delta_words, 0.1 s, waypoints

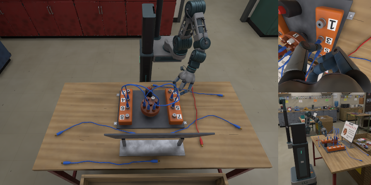R 279 845 680, -31 88 -35, 81 5 -58, 23, tips 0 -26 158, -15 0 130, 0 16 158, 23 0 97. Base. Camera 990, 0 78 62, 100 0 0

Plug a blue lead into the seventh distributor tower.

R left 8 up 3 away 14 tipaway 5 ccw 9 tipright 4 close 1t500499500i498500498m500499499r501500502 B501500500
